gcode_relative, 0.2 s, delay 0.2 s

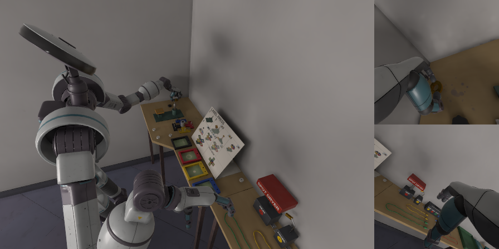R 396 -574 386, 27 -26 -93, 95 -11 30, 119, tips 21 -14 152, 30 130 154, 6 130 155. L 718 734 25, -1 1 -100, -93 -37 0, 17, tips 24 -31 134, 27 -85 134, 9 -54 80. Base. Camera 200 -827 1019, 30 72 -62, 93 -36 3

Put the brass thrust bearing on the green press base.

T2 G91 G1 X0.0 Y0.0 Z0.0 A0.0 B0.0 C0.0 S3.2
